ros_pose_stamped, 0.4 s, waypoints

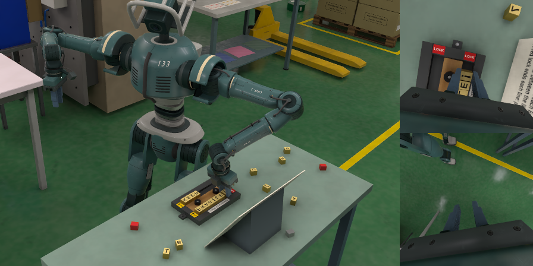R 291 -327 260, 0 1 -100, 95 33 0, 28. L 170 379 42, -28 7 -96, 25 97 -1, 25. Base. Camera 1483 946 1163, -76 -40 -52, -49 87 6
right_pose: {position: {x: 0.2907, y: -0.3275, z: 0.2605}, orientation: {x: -0.581, y: -0.814, z: -0.003, w: 0.002}}
right_gripper: {position: 0.0282}
left_pose: {position: {x: 0.1702, y: 0.3794, z: 0.0422}, orientation: {x: -0.123, y: -0.981, z: -0.016, w: 0.146}}
left_gripper: {position: 0.0252}
base: {forward: 0.0000, left: 0.0000, turn_left: 0.000}

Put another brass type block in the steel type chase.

right_pose: {position: {x: 0.2910, y: -0.3275, z: 0.2603}, orientation: {x: -0.581, y: -0.814, z: -0.003, w: 0.002}}
left_pose: {position: {x: 0.1732, y: 0.3781, z: 0.0355}, orientation: {x: -0.123, y: -0.982, z: -0.015, w: 0.146}}
left_gripper: {position: 0.0162}
